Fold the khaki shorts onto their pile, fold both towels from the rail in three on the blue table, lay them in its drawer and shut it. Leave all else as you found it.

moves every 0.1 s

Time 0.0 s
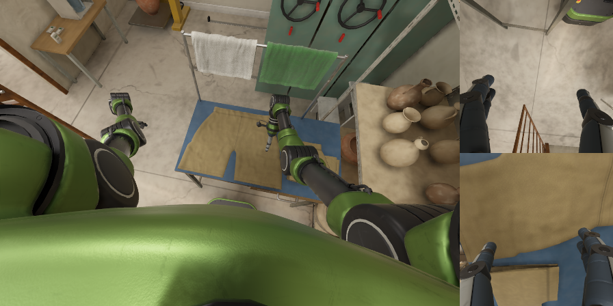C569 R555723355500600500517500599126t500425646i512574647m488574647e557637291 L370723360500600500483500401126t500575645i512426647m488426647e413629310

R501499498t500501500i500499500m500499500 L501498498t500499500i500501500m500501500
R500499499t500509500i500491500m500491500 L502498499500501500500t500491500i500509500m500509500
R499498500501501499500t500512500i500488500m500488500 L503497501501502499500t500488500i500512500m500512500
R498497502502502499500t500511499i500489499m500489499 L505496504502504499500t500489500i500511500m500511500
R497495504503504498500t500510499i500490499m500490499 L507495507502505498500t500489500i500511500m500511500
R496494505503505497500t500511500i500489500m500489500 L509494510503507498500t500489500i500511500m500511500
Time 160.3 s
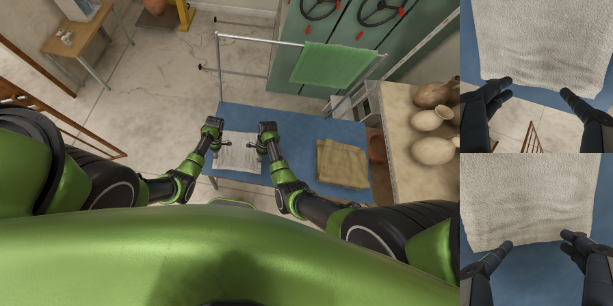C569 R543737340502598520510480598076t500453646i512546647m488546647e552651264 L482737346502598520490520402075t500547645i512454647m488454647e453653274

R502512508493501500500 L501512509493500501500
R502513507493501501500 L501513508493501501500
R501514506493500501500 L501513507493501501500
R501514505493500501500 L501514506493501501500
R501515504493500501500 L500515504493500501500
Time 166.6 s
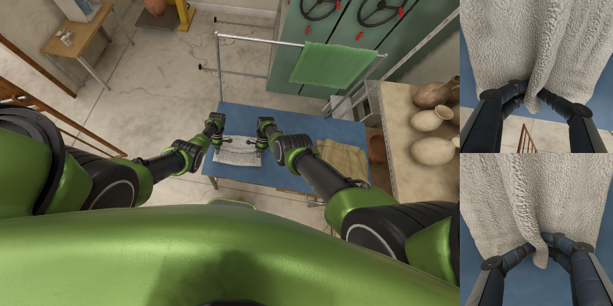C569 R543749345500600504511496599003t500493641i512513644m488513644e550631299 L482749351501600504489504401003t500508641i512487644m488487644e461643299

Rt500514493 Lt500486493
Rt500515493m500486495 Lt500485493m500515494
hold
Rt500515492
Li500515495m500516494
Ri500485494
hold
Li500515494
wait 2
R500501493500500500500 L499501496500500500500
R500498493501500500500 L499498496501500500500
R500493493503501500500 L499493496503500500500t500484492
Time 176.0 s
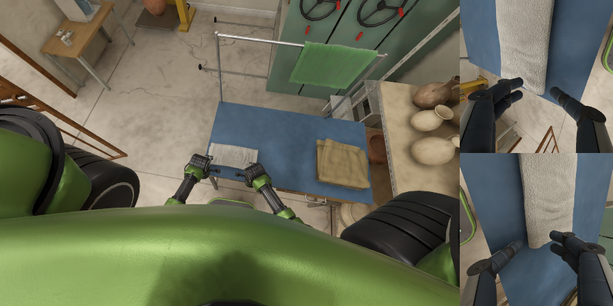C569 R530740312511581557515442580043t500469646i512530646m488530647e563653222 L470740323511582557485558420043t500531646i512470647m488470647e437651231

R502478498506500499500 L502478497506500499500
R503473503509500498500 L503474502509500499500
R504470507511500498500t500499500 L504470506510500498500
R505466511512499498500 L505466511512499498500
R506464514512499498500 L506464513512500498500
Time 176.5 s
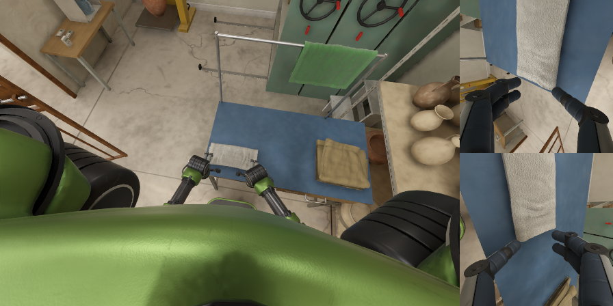C569 R531730313512575565514434573049t500466645i512533646m488533647e566652217 L471730324512575565486566426049t500534645i512468647m488467647e433649226

R507464516513499498500 L507464515513500498500
R508464517514500497500 L507465516514500498500
R509465519516500497500 L509465518516499497500
R510465521517500497500 L510465520518499497500
R511465524518500497500 L511465523518500497500
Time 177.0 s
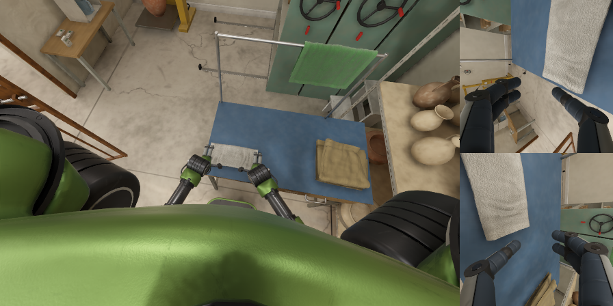C569 R534716320514561578511420560050t500466645i512533646m488533647e568651213 L474716331514561578489579440049t500534645i512467647m488467647e430648224

R512465526519500497500 L512465525519500497500
R513465528519500497500 L513464528519500497500
R514465530519500497500 L514465529519500497500
R515465531519500497500 L515465531519500496500
R515465532519500496500 L515466531518500496500
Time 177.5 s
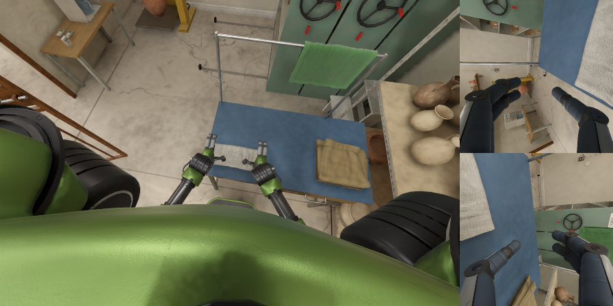C569 R540702332516539591507408538050t500466645i512533646m488533647e567650211 L479702342516539591493592462049t500534645i512467647m488467647e428648225

R516466532519500496500 L515466532518500496500
R515467532518500496500 L515467531518500497500
R515469531518500497500 L515468531518500497500
R515470530518500497500 L516470530518500497500
R516471529517500497500 L516471529518500497500
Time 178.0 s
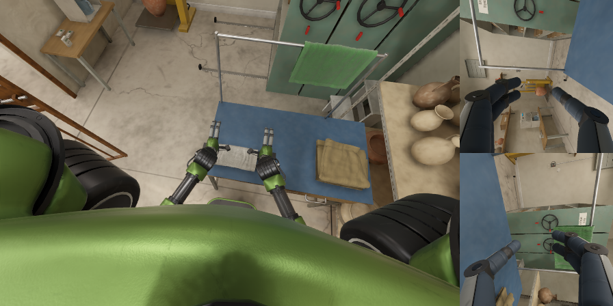C569 R546689345517515597503401515050t500466645i512533646m488533647e564651212 L485688355517515597498599485049t500534645i512467647m488467647e431650231

R516471529517500497500 L516472529517500497500
R516472529517500497500 L516472529517500498500
R516472529517500498500 L516472529516500498500
R516473530516500497500 L516473529516500498500
R516474529516500497500 L516473529516500497500
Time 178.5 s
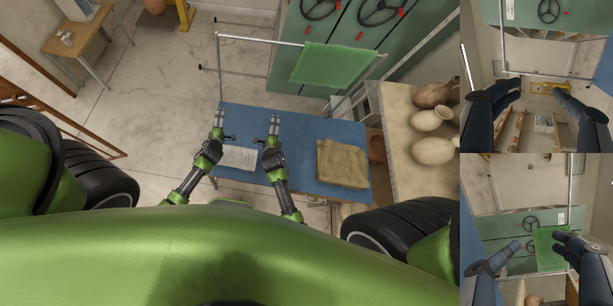C569 R552677356517492598499400492050t500466645i512533646m488533647e559652216 L491677366517493598501600507049t500534645i512467647m488467647e435653238

R516474529516500497500 L516475529516500497500
R516476528516500498500 L516476528516500497500
R515478526514500498500 L515478526514500498500
R514481523513500498500 L514481523513500498500
R512484519511500498500 L511484519511500498500
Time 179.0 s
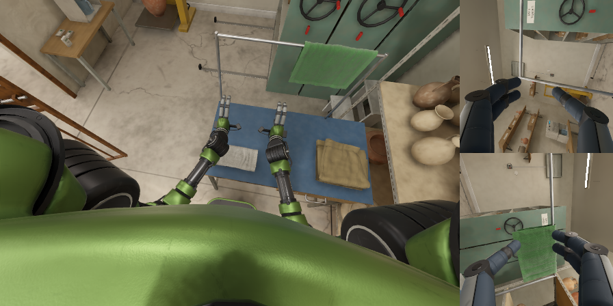C569 R558668367517472595495404473050t500466645i512533646m488533647e556654224 L497668377516472595505596527049t500534645i512467647m488467647e441654248

R509487515509500498500 L509487516509500498500
R507490511507500499500 L507490511507500499500
R505493508 L505492508505500499500
R503495504503500500500 L503495504
hold
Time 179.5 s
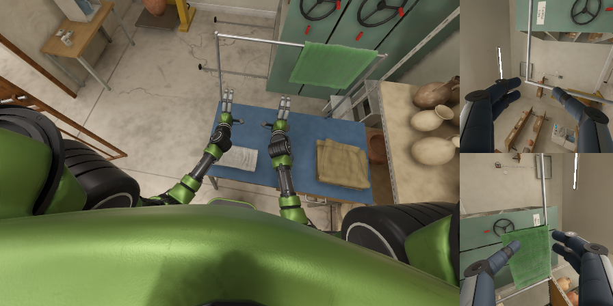C569 R561664372516463592494407464050t500466645i512533646m488533647e555655229 L500664382516463592507593536049t500534645i512467647m488467647e444655252

hold
L500499499
hold
hold
B500497500
B500490500
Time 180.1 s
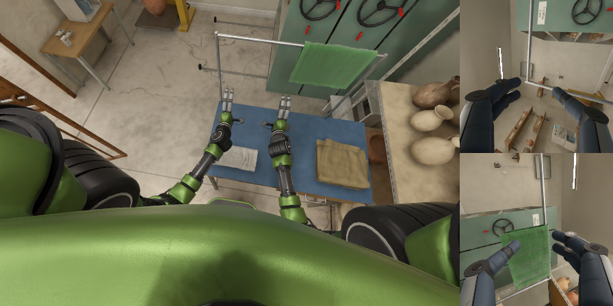C569 R562664372516463592494407463050t500466645i512533646m488533647e556655229 L501664382515463592507593536049t500534645i512467647m488467647e445655253

B500479500
R503499499 B500468500
B499458499
B499449499
B499442499
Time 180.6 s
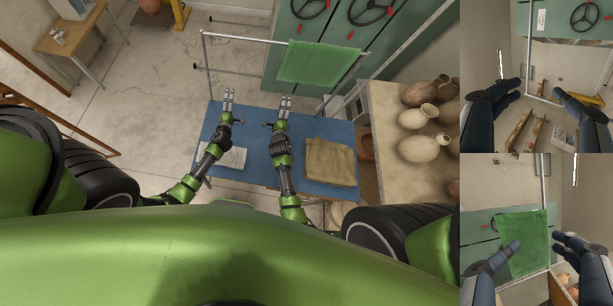C569 R562664372516463591494407463050t500466645i512533646m488533647e553655230 L501663382516463592507593536049t500534645i512467647m488467647e442655253

B500437500
B500435499
B500434499
B499435499
B499438500
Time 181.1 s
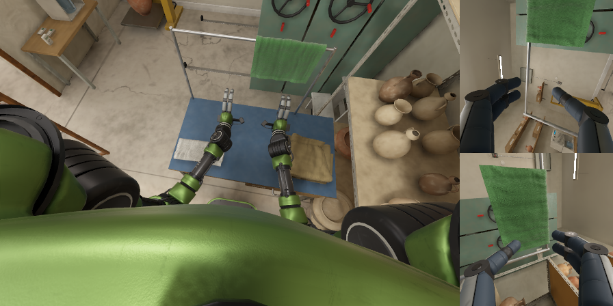C569 R561664372516463592494407464050t500466645i512533646m488533647e552655230 L500664382516463592507593536049t500534645i512467647m488467647e441655253

B499444499
B500451499
B500459499
B500468500
B500479500
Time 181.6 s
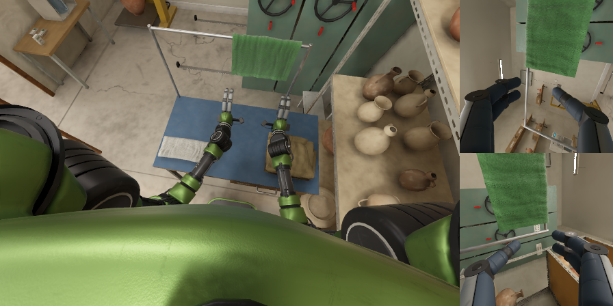C569 R560664372516463592494407463050t500466645i512533646m488533647e553655230 L500663383516463592506593536049t500534645i512467647m488467647e442655253

hold
hold
R496499499
hold
hold
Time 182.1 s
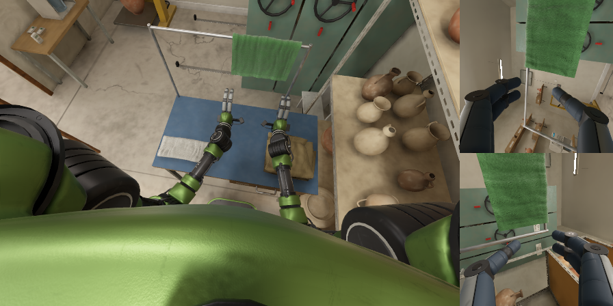C569 R562663372516463592494407463050t500466645i512533646m488533647e557655229 L501664382515463592507593536049t500534645i512467647m488467647e446655253

hold
hold
hold
hold
hold
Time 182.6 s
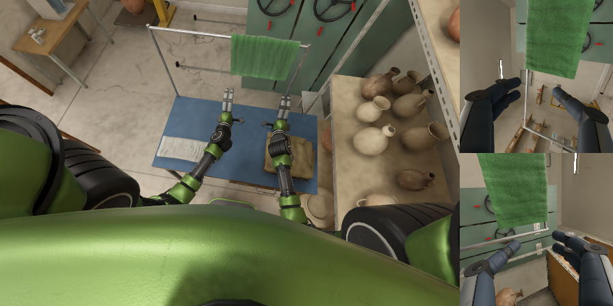C569 R561664372516463592494407463050t500466645i512533646m488533647e555655229 L500663382516463592507593536049t500534645i512467647m488467647e444655253

hold
R499503499e500504501 L499503499e500504500
R500511499e500511501 L500511499e500511500
R500521499e500520501 L501521499e500520501
R500529499e500526501 L500529499e501526501
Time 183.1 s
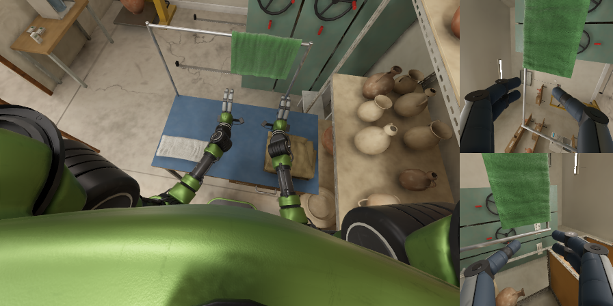C569 R561664372516463592494407463050t500466645i512533646m488533647e555654230 L500664383515463592507593536049t500534645i512467647m488467647e444654253

R500533499e500529501 L500533499e501529501
R500532499e500529501 L500532499e500529501
R500530499e500529501 L500530499e500529501
R500528499e500529500 L500528499e500529500
R500528499e500529500 L500527499e500529500
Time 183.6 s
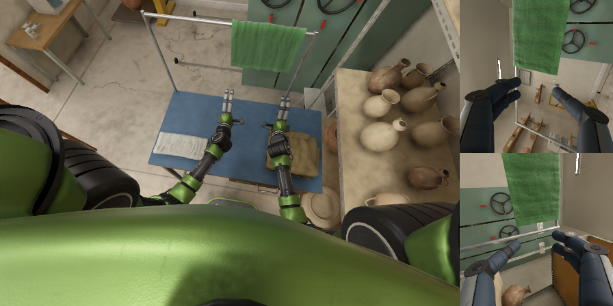C569 R561665372516463591494407463050t500466645i512533646m488533647e555653230 L501665382516463592507593536049t500534645i512467647m488467647e445654253

R500524499e500529500 L500524499e500529499
R499516499e500523499 L500516499e500523499
hold
hold
hold
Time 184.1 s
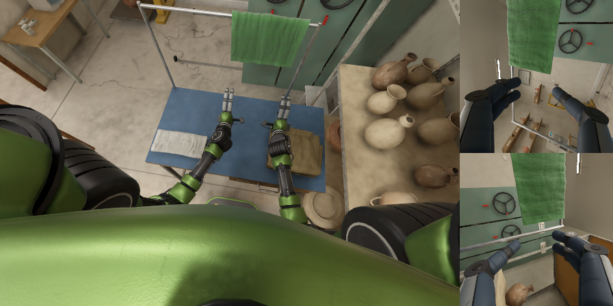C569 R561663372516463591494407463050t500466645i512533646m488533647e555655229 L501663382516463592507593536049t500534645i512467647m488467647e445655253

hold
R501500502 L500500502
R501499506 L500499506501500500500
R502497513501500500500 L501498513
R503496519502500500500 L502497520502500500500
R504495525503500500500 L503496526502500500500
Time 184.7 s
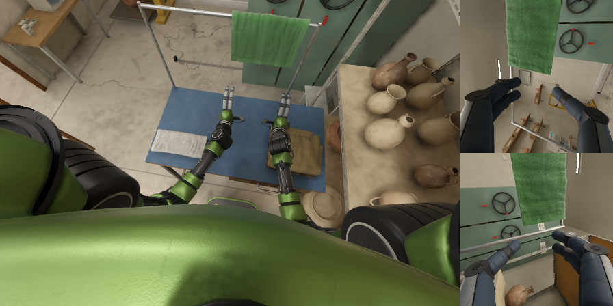C569 R562663376516462591494407463050t500466645i512533646m488533647e555655233 L501663386516462591507593537049t500534645i512467647m488467647e446655256

R504495530 L504495531503500500500
R505494533503500499500 L504495533
R505494534 L505495534503500499500
R505494533503500499500 L504495535
R504494533 L505495535503500499500
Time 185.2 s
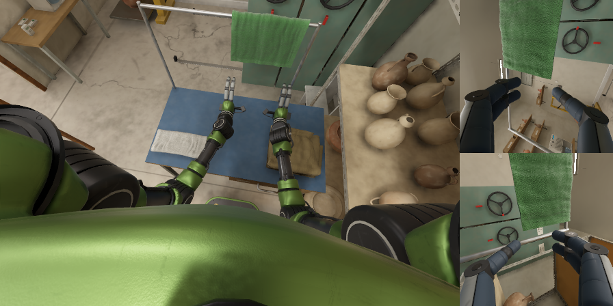C569 R564661387516459590493409460050t500466645i512533646m488533647e555654245 L503662397515459590507591540049t500534645i512467647m488467647e452654266

R504493533503500500500 L504495535
R504493534503500500500 L504495534503500500500
R505494534503500499500 L504495534503500500500
R504494533 L505495534
R504495531502500499500 L504495532502500500500
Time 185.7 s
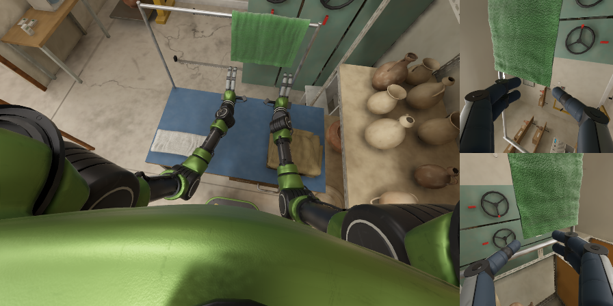C569 R566659401515455588492411456050t500466645i512533646m488533647e555652259 L505660412515455588508589544049t500534645i512467647m488467647e458651279

R503495527502500500500 L504495528502500500500
R503496521502500500500 L503496522
R502496515 L502497516
R501497509
hold
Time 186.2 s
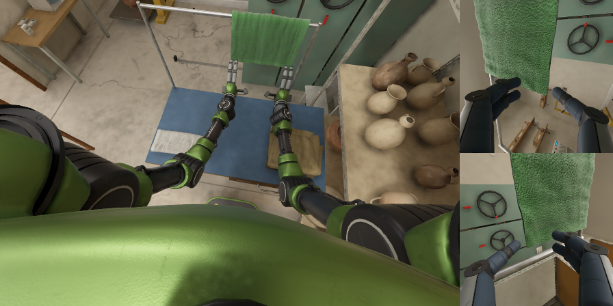C569 R567657410515453587492412454050t500466645i512533646m488533647e556649268 L506658421515453587508588546049t500534645i512467647m488467647e461648287

hold
hold
hold
hold
R500499501 L500499501
R500499503 L501498503
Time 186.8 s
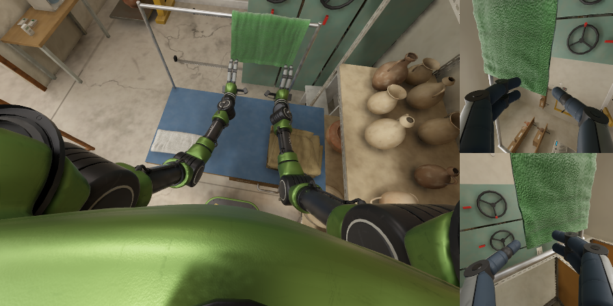C569 R567657411515453587492412454050t500466645i512533646m488533647e556649269 L506658422515454587508589546049t500534645i512467647m488467647e461648288

R501498506 L501497506
R502498508 L502496509
R502497510 L502496510
R502497511 L502496510
R502498509 L502496509
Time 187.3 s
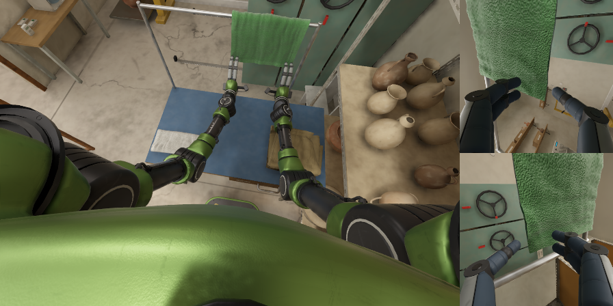C569 R568657414515453587492412454050t500466645i512533646m488533647e556648273 L507657425515453587508588546049t500534645i512467647m488467647e463646291

R501497507 L502496507
R501497504t500504500i500497500m500497500 L501496504t500496499i500503499m500503499
R500496502t500503500 L500496502t500497500i500503500m500503500
R500495501t500505499i500496499m500496499 L500495501t500495500i500504500m500503500
R500494501t500512497i500491498m500490498 L500494501t500489498i500509499m500509499
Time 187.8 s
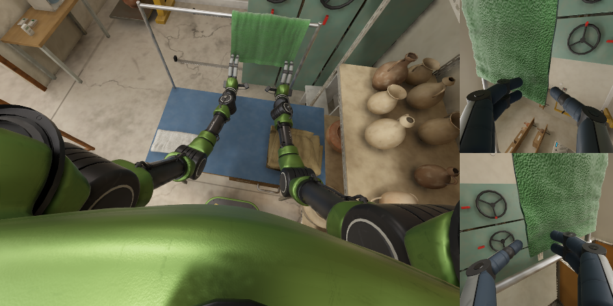C569 R568656416515453587492412454042t500470645i512529646m488529646e556647275 L507656427515454587508589546042t500529645i512471646m488470646e463645294

R500494501t500504500i500496500m500495500 L500494500t500496500i500504500m500504500
R500494500t500505499i500496500m500496500 L500494500t500497500i500503500m500503500
R500494500t500500501i500499501m500499501 L500494500t500491498i500508499m500508499
R500494500t500503500i500498500m500497500 L500494500t500499500i500501500m500501500
Rt500510497i500492498m500492498 Lt500493498i500506499m500506499
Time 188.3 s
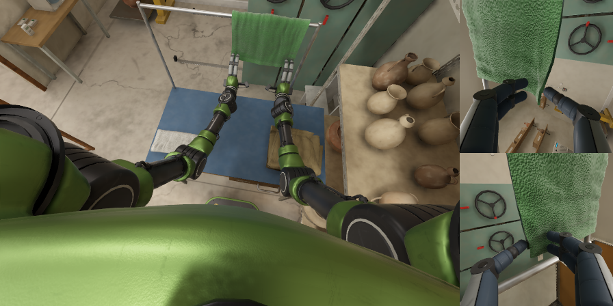C569 R568654417515453587492412454029t500477644i512524646m488523646e556646275 L508655428515454587508589546026t500521644i512478646m488478646e463645294

Rt500517494i500487496m500487496 Lt500504502i500498501m500499501
Rt500512496i500490497m500490497
Rt500505499i500495499m500494499 Lt500502502i500500501m500500501
R500498499t500500502i500499501m500499501 Lt500498500i500502500m500501500
Rt500497503i500500502m500501502 Lt500492498i500506499m500505499
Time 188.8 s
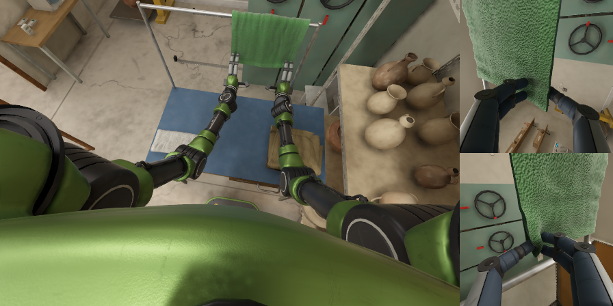C569 R568654417515453587492412454008t500489642i512515644m488513644e556646275 L508654428515453587508589546025t500521645i512479647m488479646e463645294

Ri500501502m500502502 L499499500t500489497i500508498m500508498
Rt500497502 Lt500502500i500499500m500500501
Li500497501
Rt500498501 L500498499m500496501
Ri500501501
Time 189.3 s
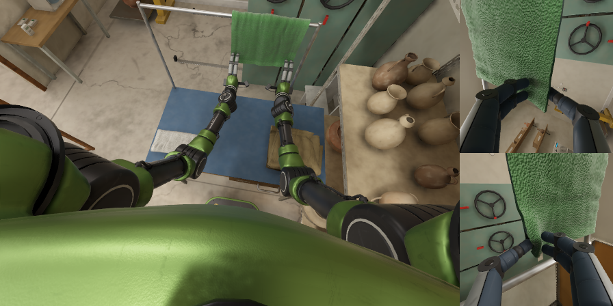C569 R568654417515453587492412454013t500485644i512516646m488515646e556646275 L508654428515454587508589546023t500521645i512480646m488480647e464645294

Rm500501501 Lt500501501
Rt500499501
hold
hold
hold
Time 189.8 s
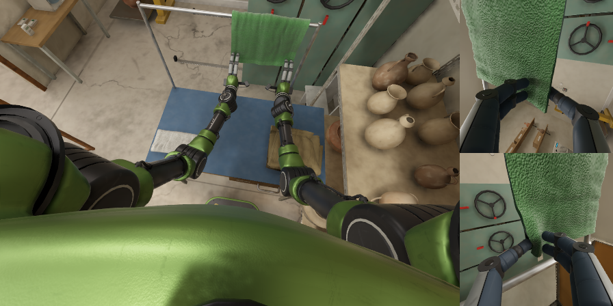C569 R568654417515453587492412454015t500484645i512517647m488516647e556646275 L508654428515454587508589546025t500522646i512480647m488479647e464645294

hold
hold
hold
hold
R500499499 Lt500497500i500502500m500503500
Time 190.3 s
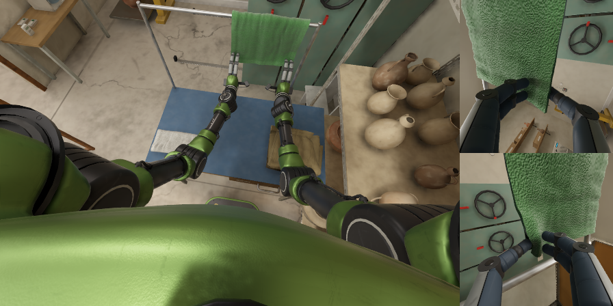C569 R568654417515453587492412454015t500484645i512517647m488516647e556646275 L508654428515454587508589546025t500522646i512480647m488479647e464645294

R500500499t500499500 Lt500494498i500504499m500504499
R500502499t500492500i500506500m500507500 Lt500486495i500511497m500511497
R500504499t500495500i500503500m500504500 Lt500478490i500517494m500517494
R500505499t500488500i500510500m500511500 Lt500479490i500517493m500517493
R500504499t500489500i500511500m500511500 L499498499t500485493i500514495m500513495
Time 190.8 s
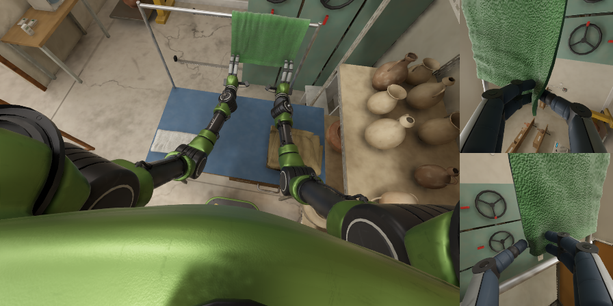C569 R568655417515453587492412454028t500477645i512522647m488522647e556646276 L508654428515454587508589546000t500506640i512490644m488492643e464645294

R500504499 Li500513495
Ri500505500 L499498500i500513495m500511496
R500501500 Lt500486493i500514494m500512495
R500500501
R500500503
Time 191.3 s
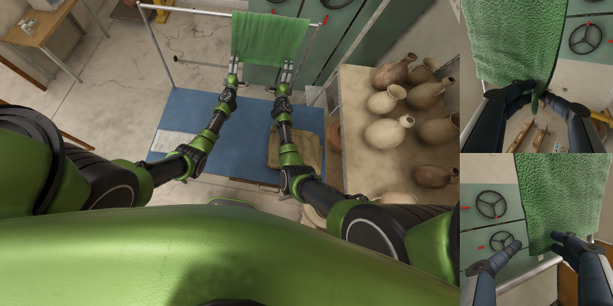C569 R569657418515453587492412454046t500468645i512531647m488531647e556646277 L508654429515453587508589546000t500506641i512491644m488493643e464644294

R500500504 Li500514494m500512495
R500499504 Lt500486493
L500498499
R500498501
Lt500485492i500515493
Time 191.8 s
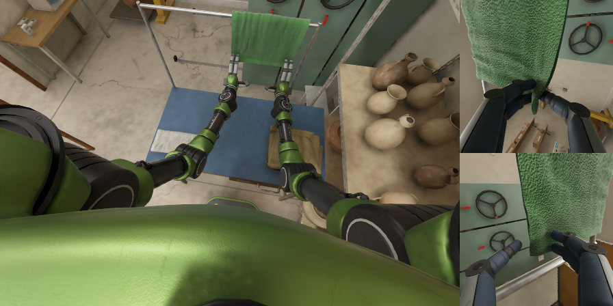C569 R569657419515453587492412454046t500468645i512531647m488531647e556645279 L508654429515454587508589546000t500506641i512492644m488493644e464644294

hold
Lm500513494
hold
hold
hold
hold
R500498498 L499498498
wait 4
R500496499 L499499499
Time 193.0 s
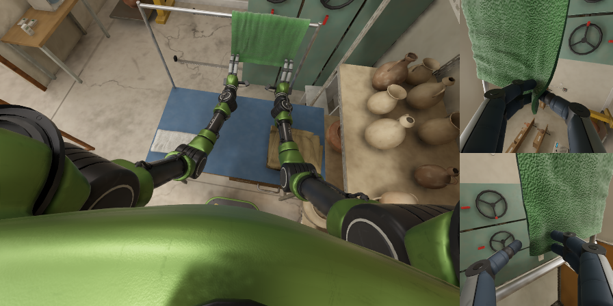C569 R569657419515453587492412454046t500468645i512531647m488531647e556645279 L508654428515453587508589546000t500505641i512492644m488493644e464645294

R500494499
R500492499
R500492499t500501500i500499500m500499500
R499491499
R500492499
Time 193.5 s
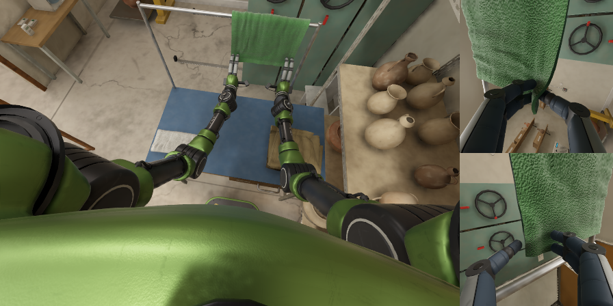C569 R569655419515453587492412454045t500468645i512530647m488531647e556645278 L508654429515453587508589546000t500506641i512492644m488493644e464645294

hold
R500496498
hold
Rt500503500i500498500m500497500
Rt500506499i500495499m500496499
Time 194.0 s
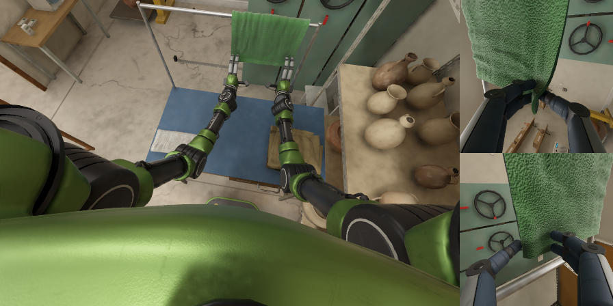C569 R569654419515453587492412454043t500469645i512530647m488529647e556645278 L508654429515453587508589546000t500506641i512492644m488493644e464645294

Rt500511497i500491498m500491498
Rt500513497i500489498m500490498
Ri500491498m500491498
Ri500494499m500494499
Rt500502500i500497500m500497500
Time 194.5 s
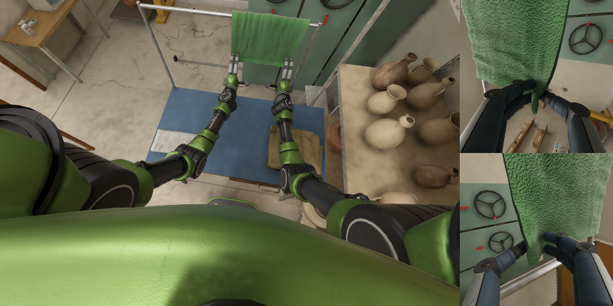C569 R569654419515453587492412454017t500484642i512517644m488518644e556645278 L508654429515453587508589546000t500506641i512492644m488493644e464645294

Rt500499501i500499501m500499501
R500498498t500500501m500499501
Rt500502500i500498500m500497500
Rm500498500
Rt500501500i500499500
R499499498t500499501i500500501m500501501
Rt500501500i500498500m500498500
